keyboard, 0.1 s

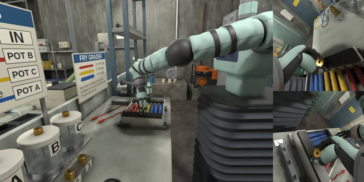R 58 269 853, 0 100 1, 20 1 -98, 28, tips 13 18 105, 19 59 106, 3 59 105. L 14 271 650, 0 100 0, -22 0 98, 28, tips 13 -18 105, 19 -58 106, 3 -58 106. Base. Camera 1229, -1 26 97, 100 4 0

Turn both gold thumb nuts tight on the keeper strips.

R> r1 q13 z7 index 0 2 0 middle 0 1 0 L> q12 z7 index 0 -2 0 middle 0 -1 0
